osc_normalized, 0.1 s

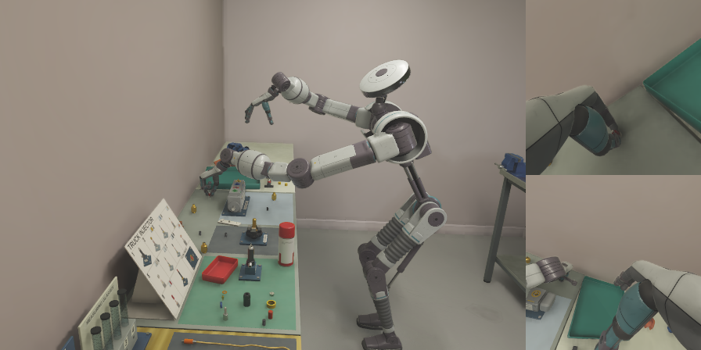R 744 -250 407, 0 0 -100, 97 -23 0, 119, tips 21 -14 152, 30 130 154, 6 130 155. L 1008 -74 27, 3 1 -100, -100 0 -3, 0, tips 21 -43 153, 25 -70 155, 9 -54 84. Base. Camera 589 2071 834, 5 -95 -31, -100 -6 2

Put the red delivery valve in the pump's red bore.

[0.000, 0.000, 0.000, 0.000, 0.000, 0.000, -1.00, 0.000, 0.000, 0.000, 0.000, 0.000, 0.000, 0.000, 0.000, 0.000, -0.008, 0.003, 0.037, 0.000, 0.000, -0.014, 1.00, 0.000, 0.000, 0.000, 0.000, 0.000, 0.000, 0.000, 0.000, 0.000, 0.000, 0.000, 0.000]
